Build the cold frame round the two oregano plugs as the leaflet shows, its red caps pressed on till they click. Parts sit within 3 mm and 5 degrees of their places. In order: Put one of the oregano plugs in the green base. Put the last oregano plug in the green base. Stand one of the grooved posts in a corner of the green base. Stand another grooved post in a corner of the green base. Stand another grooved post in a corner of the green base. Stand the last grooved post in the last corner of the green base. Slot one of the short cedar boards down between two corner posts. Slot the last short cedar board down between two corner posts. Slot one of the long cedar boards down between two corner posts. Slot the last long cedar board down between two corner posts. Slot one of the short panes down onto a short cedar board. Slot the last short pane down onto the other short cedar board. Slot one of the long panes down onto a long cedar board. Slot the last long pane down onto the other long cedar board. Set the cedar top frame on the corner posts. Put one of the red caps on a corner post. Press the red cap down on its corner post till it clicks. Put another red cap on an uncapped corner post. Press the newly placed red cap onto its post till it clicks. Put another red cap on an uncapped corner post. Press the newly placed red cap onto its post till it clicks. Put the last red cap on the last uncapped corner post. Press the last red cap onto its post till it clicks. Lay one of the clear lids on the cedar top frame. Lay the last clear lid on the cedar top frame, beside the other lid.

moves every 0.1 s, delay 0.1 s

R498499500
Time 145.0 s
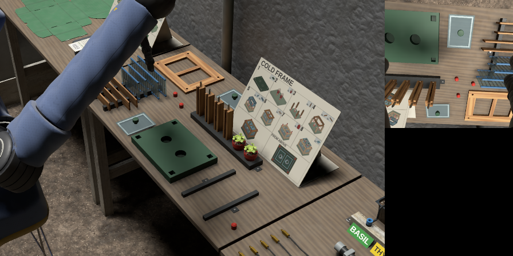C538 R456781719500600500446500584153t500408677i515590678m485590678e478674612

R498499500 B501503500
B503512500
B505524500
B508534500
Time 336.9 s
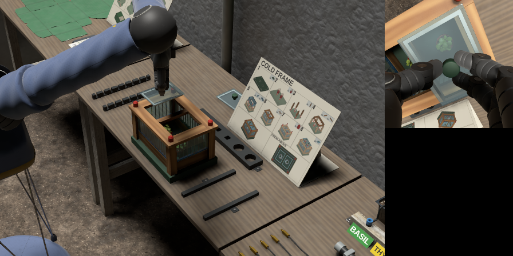C538 R479804698499600500495500600012t500482676i515516679m485516678e480688593

R498510500
hold
hold
hold
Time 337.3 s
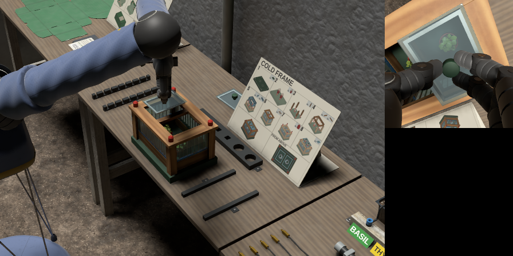C538 R480809697500600499495501600012t500482676i515516679m485516678e481691593

R498505500
R498510500501501501500
R498511500
R498509500501501501500
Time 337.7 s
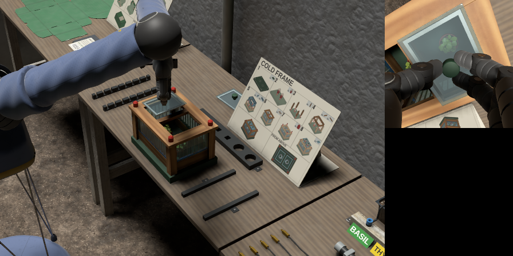C538 R480812697499600500496500600012t500482676i515516679m485516678e482693593

R498507501
R499505501e502503500
R499503500
R498500500
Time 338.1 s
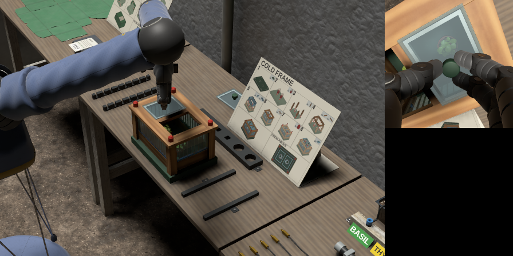C538 R480816697498600501497499600012t500482676i515516679m485516678e484695593

hold
hold
Rt500506498i500494498m500496499
R499498501t500502499i500498499m500499499
Rt500499500i500501500m500501500
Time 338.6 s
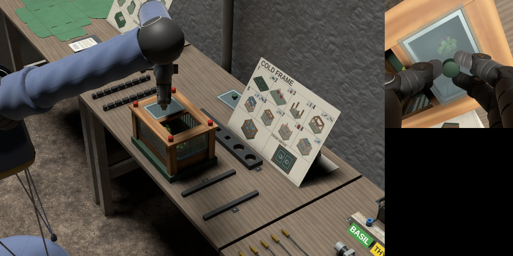C538 R480816697498600501497499600012t500482676i515516678m485516678e484695593

Rt500498500i500502500m500502500
Rt500497500i500503500m500503500
R498497500t500496500i500504500m500505500
R498487500t500492500i500510499m500510500
R500477502t500494500i500508499m500508500
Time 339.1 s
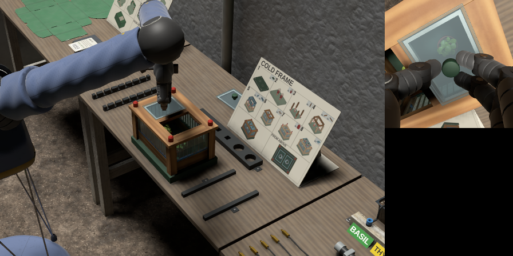C538 R480816697498600501497499600019t500478677i515519679m485519678e484695593

R509472511m500505500
R520474522i500502500e496487518
R531487534e501492533
R537502541500499499500e507502542
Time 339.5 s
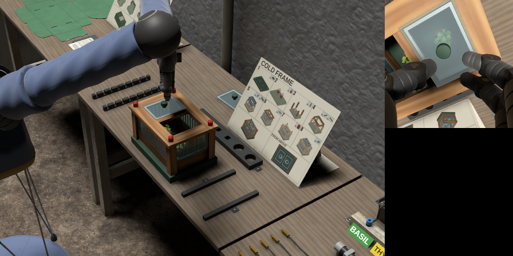C538 R484805701498600501497499600032t500472677i515527678m485526678e481690595

R539514541e510510545
R538518540e510513545
R537520539500500498500e509515546
R537521539e509518547
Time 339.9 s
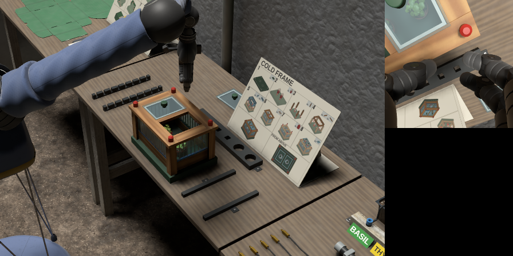C538 R501810719497600500496500600032t500472677i515527678m485526678e484692615

R537523540e508520547
R536524539e506522547
R536525539500499498500e505525549
R536525539e503527550
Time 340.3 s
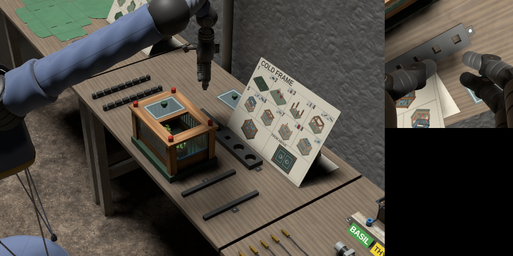C538 R518820737498600500496500600032t500472677i515527678m485526678e487699637

R536526538e501529550
R536528538501500498500e502539549
R535529537e502547549
R533532535
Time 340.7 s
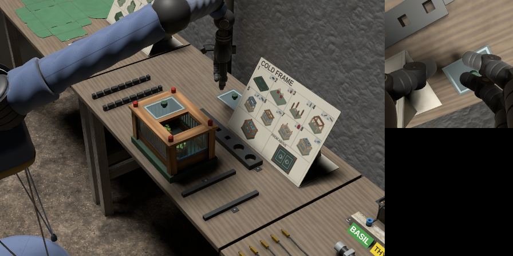C538 R534831754498600499495500600032t500472677i515527678m485526678e487712659

R527531530500499498500
R520529523e495545538
R511524512e499537521
R504519503e501524508
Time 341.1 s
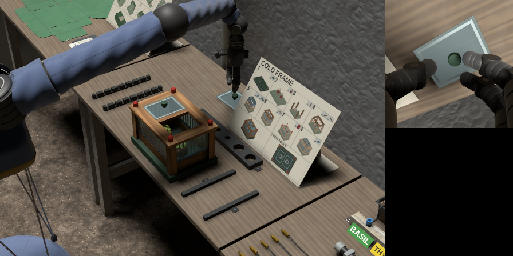C538 R547845767499600499494501600032t500472677i515527678m485526678e485730679

R500509500
hold
hold
R496507501500501499500
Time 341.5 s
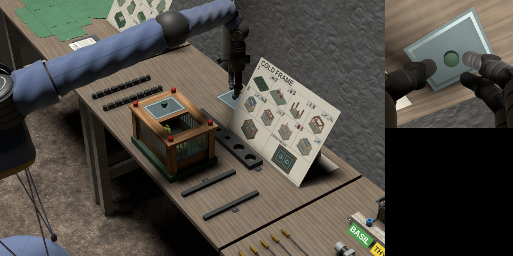C538 R548850768500600499494501600032t500472677i515527678m485526678e486735680

R496514500t500504500i500496500m500496500
R497516499t500505500
R498512499t500505500i500495500m500496500
R498505500t500505500i500495500m500496500
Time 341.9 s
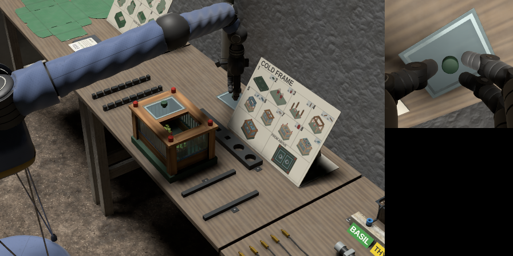C538 R547855768500600499495501600027t500475677i515524678m485524678e487738680

Rt500505500i500496500m500496500
Rt500505500i500495500m500496500
Rt500505500i500495500m500496500
Rt500502500m500496500
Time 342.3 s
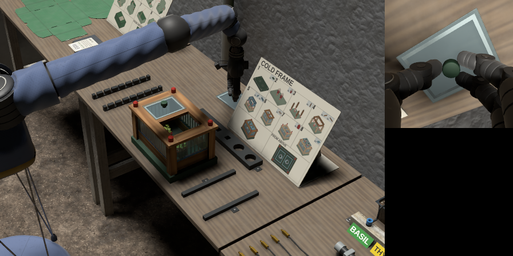C538 R547857768500600499495501600017t500481677i515519678m485520678e487739680

Ri500499500m500499500
Rt500504498i500498499m500498499
Rt500507497i500496498m500496498
R499497500t500509497i500495498m500495498
R499488500t500508497i500495498
R498476499501499500500i500495498m500495498
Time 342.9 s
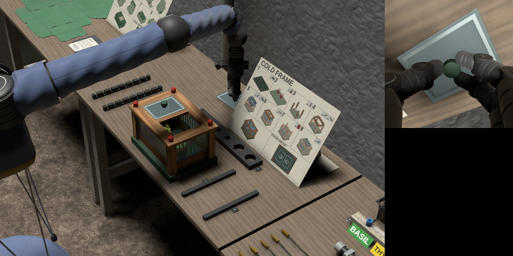C538 R547857768500600499495501600013t500483676i515517678m485518678e487739680

R495464495501495500500i500494498
R492457488500490500500e498470488
R487453478500486500500
R481453469499483500500
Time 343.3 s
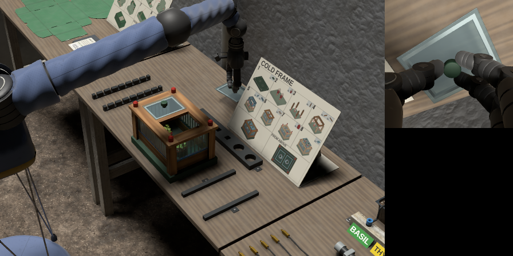C538 R546843766501600500487500599012t500483676i515517678m485518678e487728674

R477458460499481500500
R474463457500479501500e502464452
R474468454500478501500e500466450
R472471453499477501500e498470451
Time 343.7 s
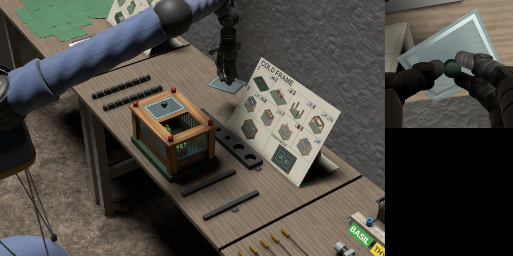C538 R537825750502600501460500591012t500483676i515517678m485518678e488709652

R471474451499477501500e496474451
R471476451499476501500e494476451
R471477450499475502500e492478450
R471478450499475502500e491480451
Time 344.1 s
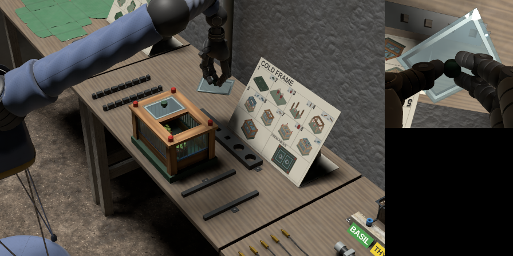C538 R525814728502600501430501572012t500483676i515517678m485518678e486695628

R471480449499476501500e489483449
R470481449499477501500e488486449
R470484448499478501500e487490449
R470485449499478501500e486492449
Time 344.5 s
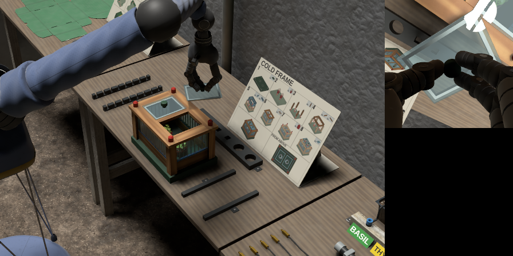C538 R513806706501600501409501542012t500483676i515517678m485518678e480687604

R470489448499480501500e485497449
R471495450499482501500e488504450
R475506458499485501500e499521456
R481515469499489501500e506528467
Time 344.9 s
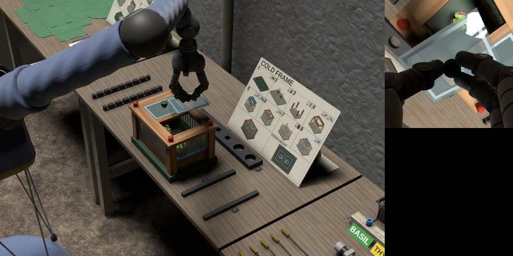C538 R500802683501600502401501513012t500483676i515517678m485518678e474685580

R490519482498494501500
R496515494499497500500
R497508500
hold
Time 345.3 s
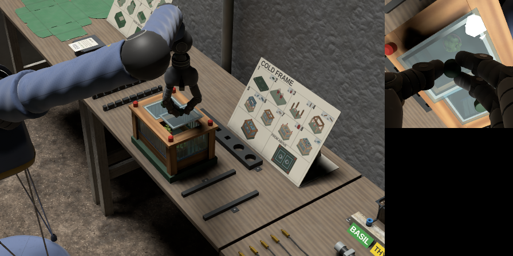C538 R496809674501600501400501501012t500483676i515517678m485518678e476693571

hold
hold
R499504500499501501500
R499510500499501502500
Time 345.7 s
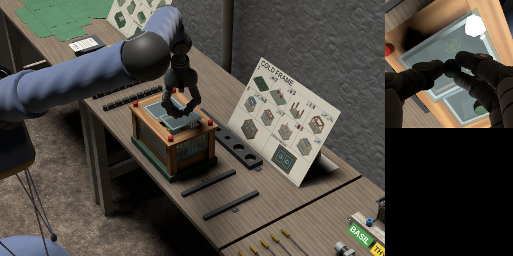C538 R495810674501600501400501501012t500483676i515517678m485518678e476693571

R500510500
R499507500
R498506500
R498505500
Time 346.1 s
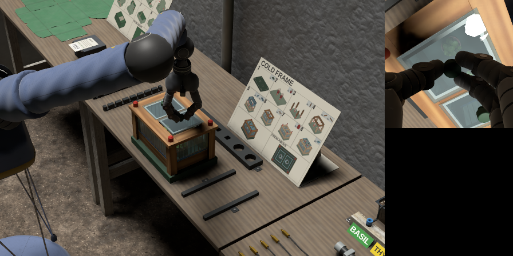C538 R496814674499600500400499502012t500483676i515517678m485518678e478695572

R498502501
hold
R499499500
R499499500
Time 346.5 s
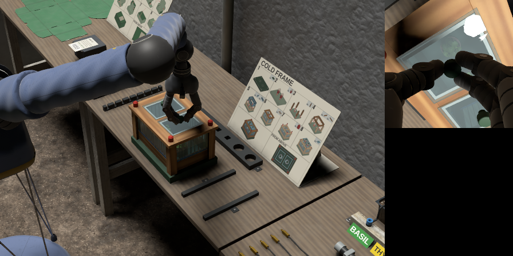C538 R496816674499600500400499502012t500483676i515517678m485518678e478696572

Rt500505498i500495498m500496499
Rt500502500i500498500m500499500
Rt500499500i500501500m500501500
Rt500498500i500502500m500502500
Rt500497500i500504500m500503500
Rt500496500i500505500m500505500
R498496500t500491500i500508500m500509500
R498487500i500506500m500506500
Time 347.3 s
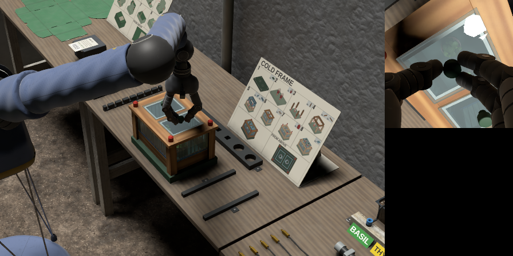C538 R496816674499600500400499502019t500480677i515521678m485521678e478696572

R499477501t500496500i500502500m500502500e493491496
R499467501t500491500i500508500m500507500e490486496
R498459500t500485500i500514500m500513500e488484495
R499457500m500513500e488484496
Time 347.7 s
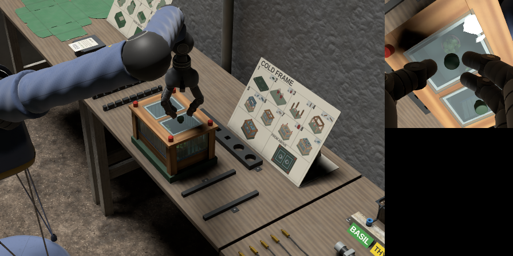C538 R496807674499600500400499502033t500472677i515527678m485528678e475692571

R499460501i500509500e489485497
R499469501e492489499
R499479501e495493500
R499490501
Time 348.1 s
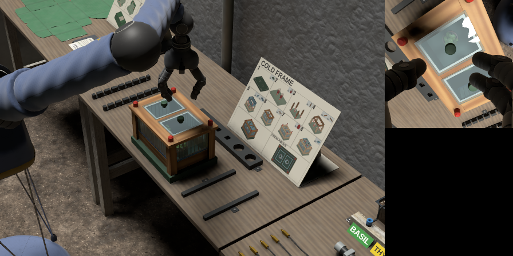C538 R496791674499600500400499502059t500458677i515540678m485540678e470685569

hold
R499499500
hold
hold
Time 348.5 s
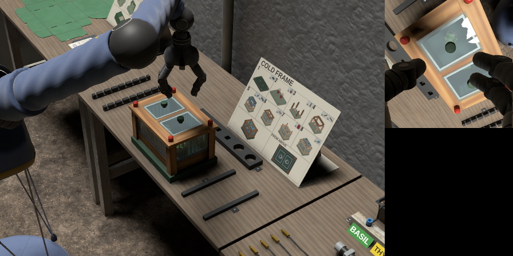C538 R496789674499600500400499502060t500458677i515540678m485540678e469684570

hold
hold
hold
hold
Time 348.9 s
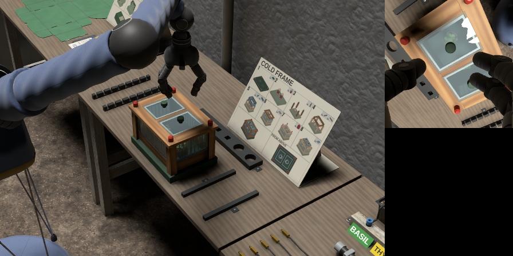C538 R496789674499600500400499502060t500458677i515540678m485540678e469684570

hold
hold
hold
hold
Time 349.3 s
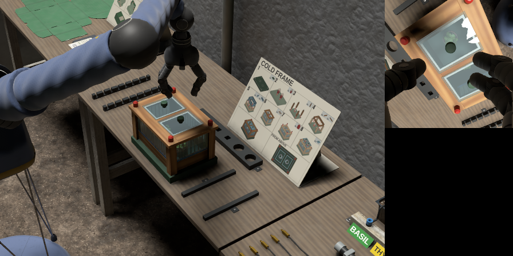C538 R496789674499600500400499502060t500458677i515540678m485540678e469684570

done
